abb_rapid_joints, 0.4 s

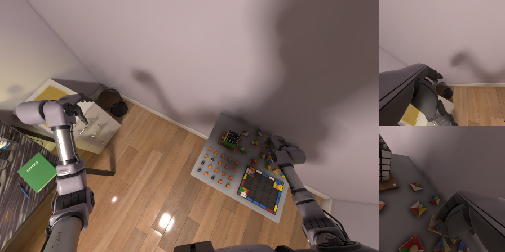R joints -14 33 77 30 -29 9, 364 -530 51, 0 1 -100, 98 -21 0, 4, tips 15 35 124, 21 56 125, 5 53 125, -12 41 57, -27 39 53. L joints 25 25 93 25 -81 1, 593 425 338, 0 0 -100, -100 0 0, 96, tips 15 12 123, 26 -105 124, 5 -106 125, -16 -106 122, -40 -102 103. Torso joints 719. Base. Camera 215 -8 946, 36 -5 -93, -14 -99 0
T_ROB_R: MoveAbsJ [-14.1,32.6,77.2,29.8,-28.7,8.5], vmax, fine, tool0;
T_ROB_R: g_MoveTo 4.0;
T_ROB_R: Set_thumb [15.1,35.3,124.5];
T_ROB_R: Set_index [21.2,55.9,125.0];
T_ROB_R: Set_middle [5.0,52.6,124.6];
T_ROB_R: Set_ring [-11.6,41.5,57.0];
T_ROB_R: Set_little [-27.4,38.7,53.0];
T_ROB_L: MoveAbsJ [25.3,25.3,92.5,25.1,-80.6,1.1], vmax, fine, tool0;
T_ROB_L: g_MoveTo 96.0;
T_ROB_L: Set_thumb [15.0,12.0,123.1];
T_ROB_L: Set_index [25.9,-105.4,124.4];
T_ROB_L: Set_middle [5.0,-106.2,125.3];
T_ROB_L: Set_ring [-16.1,-106.4,121.7];
T_ROB_L: Set_little [-39.7,-102.0,103.2];
Set_torso [718.9];
Set_base [0.0,0.0,0.0];

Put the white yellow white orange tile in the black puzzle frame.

T_ROB_R: MoveAbsJ [-18.6,26.4,82.5,-10.5,-41.7,67.0], vmax, fine, tool0;
T_ROB_R: g_MoveTo 0.0;
T_ROB_R: Set_thumb [15.9,43.0,122.4];
T_ROB_R: Set_index [21.3,50.6,123.0];
T_ROB_R: Set_middle [5.0,50.2,123.3];
T_ROB_R: Set_ring [-11.6,42.5,56.0];
T_ROB_R: Set_little [-27.4,39.7,51.0];
T_ROB_L: MoveAbsJ [25.3,25.2,92.5,25.0,-80.6,1.1], vmax, fine, tool0;
